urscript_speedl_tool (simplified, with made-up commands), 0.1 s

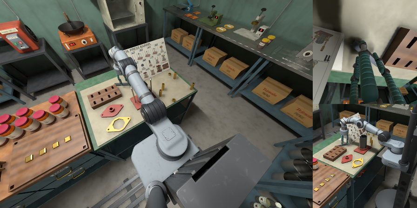R -288 702 707, -3 100 5, 3 5 -100, 57. Base. Camera 746, 0 83 55, 100 0 0

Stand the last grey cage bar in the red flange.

speedl(in_tool([0.004, -0.006, 0.045, 0.00, 0.00, 0.00]), a=5)
rq_move(142)
set_base([0.000, 0.000, 0.00])
